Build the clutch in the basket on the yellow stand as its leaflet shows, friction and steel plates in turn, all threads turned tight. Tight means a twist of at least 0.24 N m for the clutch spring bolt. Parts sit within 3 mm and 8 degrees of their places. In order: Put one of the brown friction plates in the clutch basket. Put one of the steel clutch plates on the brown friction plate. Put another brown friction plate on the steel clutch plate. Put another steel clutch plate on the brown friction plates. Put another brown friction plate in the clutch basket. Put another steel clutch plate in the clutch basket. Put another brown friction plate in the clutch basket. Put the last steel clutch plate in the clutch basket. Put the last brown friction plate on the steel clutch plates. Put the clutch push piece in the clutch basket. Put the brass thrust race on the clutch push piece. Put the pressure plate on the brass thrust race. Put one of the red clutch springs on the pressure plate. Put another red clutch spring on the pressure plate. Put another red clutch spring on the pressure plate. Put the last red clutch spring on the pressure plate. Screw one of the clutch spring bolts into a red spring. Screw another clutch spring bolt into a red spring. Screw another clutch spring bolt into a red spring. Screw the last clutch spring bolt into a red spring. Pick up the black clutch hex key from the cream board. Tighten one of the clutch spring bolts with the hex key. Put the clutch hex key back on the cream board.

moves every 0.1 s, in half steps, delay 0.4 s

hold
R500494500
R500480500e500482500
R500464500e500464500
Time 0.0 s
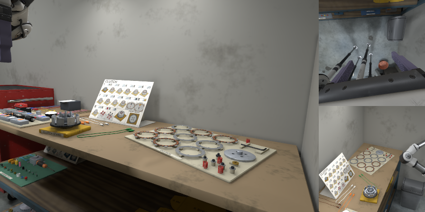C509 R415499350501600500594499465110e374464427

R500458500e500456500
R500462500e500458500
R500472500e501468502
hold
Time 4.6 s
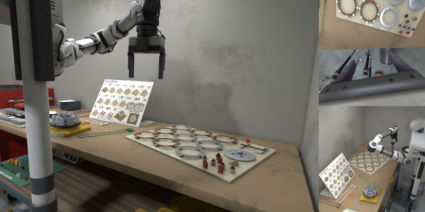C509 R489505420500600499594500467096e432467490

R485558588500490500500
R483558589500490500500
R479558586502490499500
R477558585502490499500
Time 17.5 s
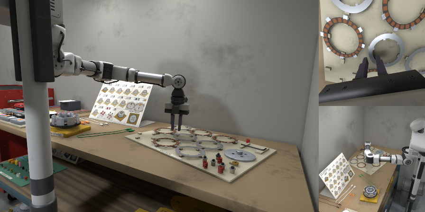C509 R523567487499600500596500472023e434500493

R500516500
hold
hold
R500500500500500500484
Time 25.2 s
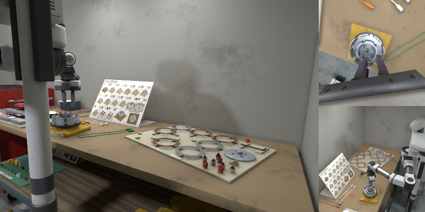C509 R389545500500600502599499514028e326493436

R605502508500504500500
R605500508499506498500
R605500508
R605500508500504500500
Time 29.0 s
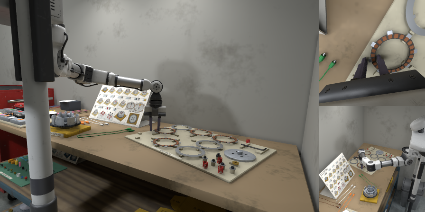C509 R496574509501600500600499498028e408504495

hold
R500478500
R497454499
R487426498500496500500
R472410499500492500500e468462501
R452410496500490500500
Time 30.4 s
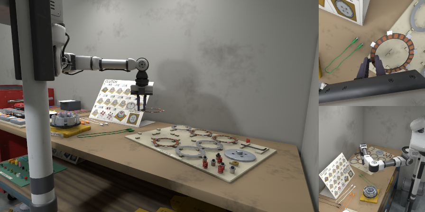C509 R476547507501600501600499508018e386491493

R392500489500490500500e410510437
R392500489501490502500e413506429
R392500487499490503500
R392502487498490501500
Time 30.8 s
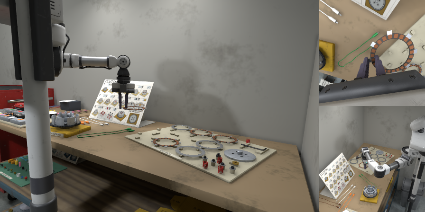C509 R455546505501600500599499515018e364490483

R393498491500490500500
R394500489500490500500
R394498489500490500500
R393500491500490500500
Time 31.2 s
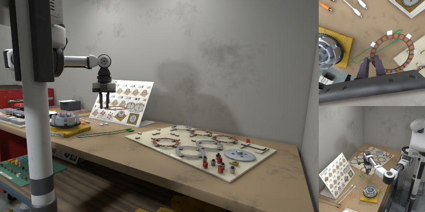C509 R428546501500600500597500523018e345492467

R391500492499490503500
R392500489499490503500
R395500491500490500500
R404506492500492500500e480512426
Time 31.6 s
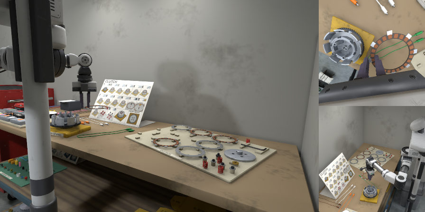C509 R405546499501600500595499531018e331493447

R419512493501492502500
R451520494
R480522498
R496516499
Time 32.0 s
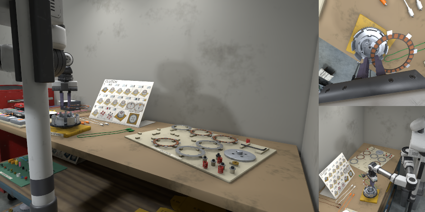C509 R382546496501600500593499538018e323493428

hold
hold
hold
hold
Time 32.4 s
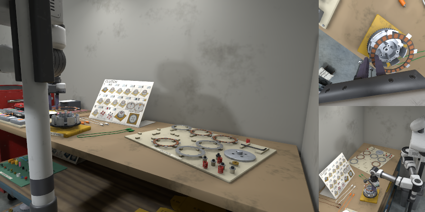C509 R370549495500600500591500541018e322496419

R500510500
R498520501499498498500
R498522501
R498520501
R499516498
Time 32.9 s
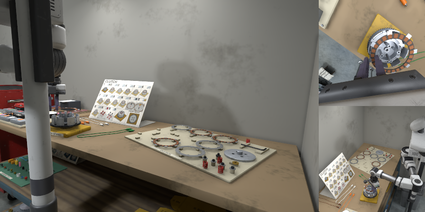C509 R370550495500600500591500541018e322496419

R499514498500500500510
R500508500500500500509
hold
hold
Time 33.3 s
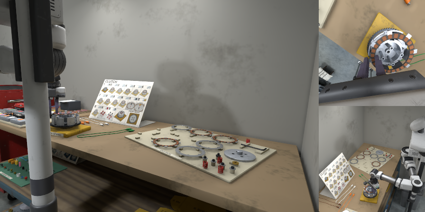C509 R369554495501600500591500542018e322498419

hold
hold
hold
hold
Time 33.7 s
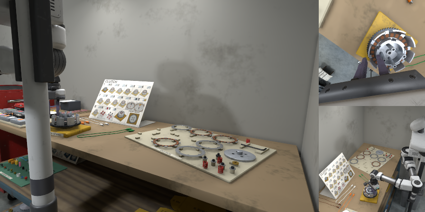C509 R369557495500600500591500542027e322499419

R500488500
R500476500
R500462500
R507456502
R542462511500506500500
R579472519500512500496
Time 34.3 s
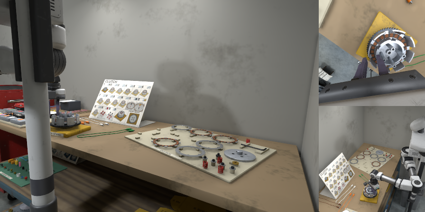C509 R369555495501600500591500542027e322499419

R598486525500514500500
R605496527500512500500e530502596
R607500526500512500500
R607502526500514500500
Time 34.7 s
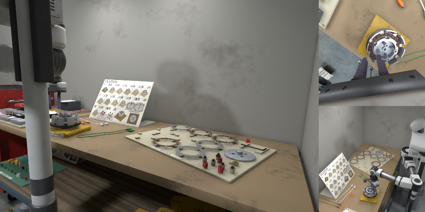C509 R373547496501600500592499540027e322494422

R607502526500514500500
R607500526502514499500
R606500524502514499500
R604500525500512500500
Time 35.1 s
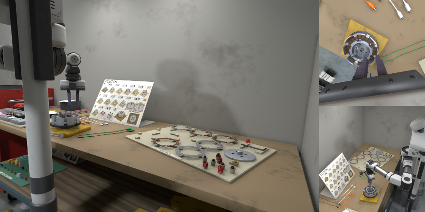C509 R395545502500600500595500531023e328493442

R605500527500512500500
R607500526500514500500
R607500526502514499500
R607500526501514497500
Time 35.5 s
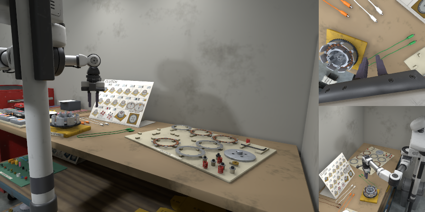C509 R416545507500600500598500522023e341492463

R605500527499514498500
R605500527500512500500
R607500526502512499500
R607500526502514499500
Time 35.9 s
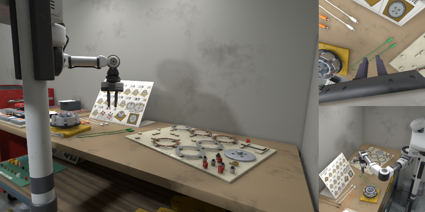C509 R442545513499600500599501511023e359491480

R606500528502514499500
R606500528502514499500
R605500527502514499500
R605500527502514499500
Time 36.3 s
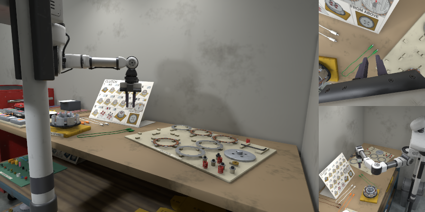C509 R465545519500600499600500501023e380490491

R606504528502512499500
R606510528502512499500
R600528526502514499500
R591546523502514499500
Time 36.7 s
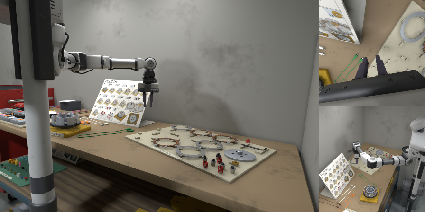C509 R488545525500600500600500491023e403490496

R571568520502514499500
R550578516502512499500
R527570510502508499500
R508552506
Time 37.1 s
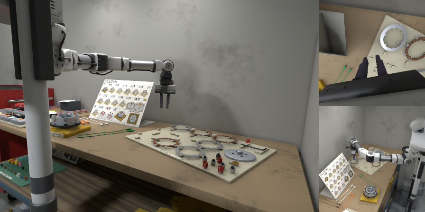C509 R511548531500600499598500481023e429491494

R499526503
R498508501
hold
hold
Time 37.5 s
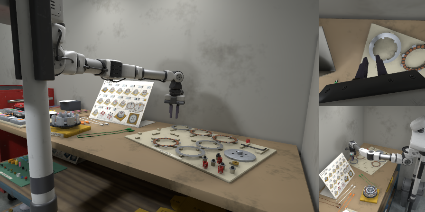C509 R522562534500600500596500473023e445499489

hold
R496516501
R494528502499502498500
R494532502
R496526499499500498500
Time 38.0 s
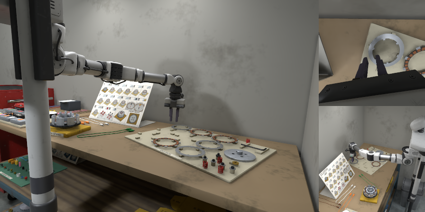C509 R523567534500600500596500472023e445500489

R499522498
R500516500
R500510500
hold
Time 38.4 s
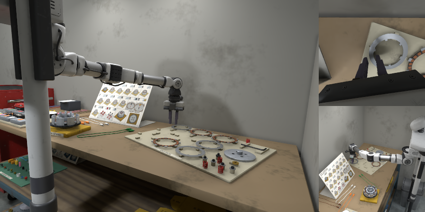C509 R522570534501600500596499472023e444503489

hold
R500498500500500500484
hold
R500500500
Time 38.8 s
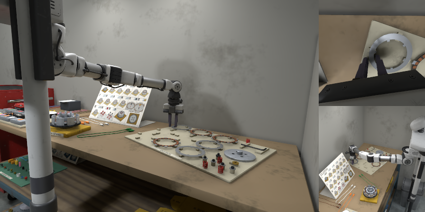C509 R522575534501600500596499472023e444505489

hold
hold
hold
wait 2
R500480500
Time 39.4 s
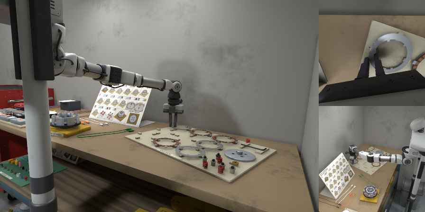C509 R522575534501600500596499472016e444505489

R497454499
R487424498500496500500
R472408493500494500500
R449408488498492501500e431460522
R428422483498492501500e413472524
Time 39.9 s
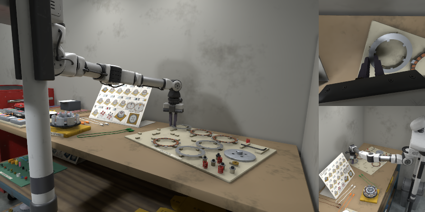C509 R522572534501600500596499472013e444504489

R410442481498490501500e397474520
R401460478498490501500e390478513
R394480476498492501500e386492507
R391492475498492501500
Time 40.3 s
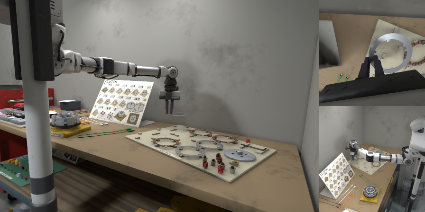C509 R513554532501600500597499476013e434495493

R389498474498490501500
R389502474498490501500
R389502475498492501500
R389502475498492501500
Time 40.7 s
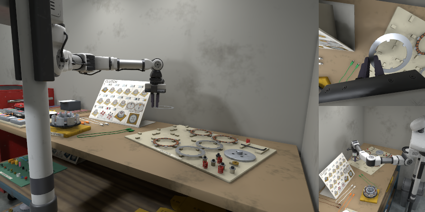C509 R492546527501600501598499483013e410491496

R389500474498492501500
R389500474498492501500
R389500475498492501500
R390500477498490501500
